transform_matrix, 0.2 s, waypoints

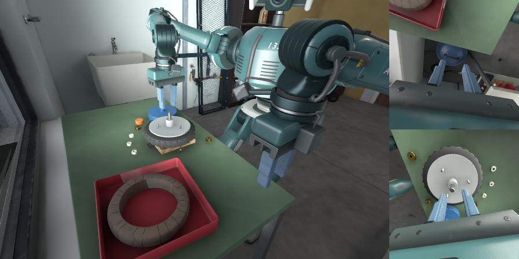R 452 -103 147, 0 -1 -100, 100 -2 0, 34. L 507 319 173, -1 1 -100, -99 10 1, 36. Base. Camera 781 415 412, -57 -64 -52, -76 65 3
right matrix: 0.016 1.000 0.002 0.452 1.000 -0.016 -0.005 -0.103 -0.005 0.002 -1.000 0.147; gripper: 0.034
left matrix: -0.101 -0.995 -0.008 0.507 -0.995 0.101 0.007 0.319 -0.006 0.008 -1.000 0.173; gripper: 0.036
base: 0.000 0.000 0.000

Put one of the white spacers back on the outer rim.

right matrix: -0.094 0.996 -0.002 0.473 0.996 0.094 -0.008 -0.123 -0.008 -0.002 -1.000 0.144; gripper: 0.030
left matrix: -0.101 -0.995 -0.008 0.507 -0.995 0.101 0.007 0.319 -0.006 0.009 -1.000 0.173
